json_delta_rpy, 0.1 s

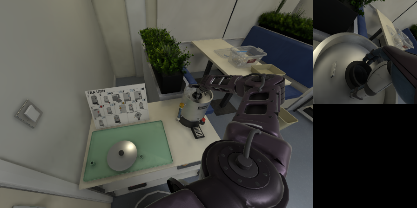R 408 -625 264, 0 0 -100, 58 -82 0, 67, tips 13 0 104, 20 78 105, 6 81 105, -9 34 52, -19 34 46. Base. Head -37 48. Camera 113 -53 810, 54 -41 -74, -60 -80 0

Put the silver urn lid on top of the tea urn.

{}
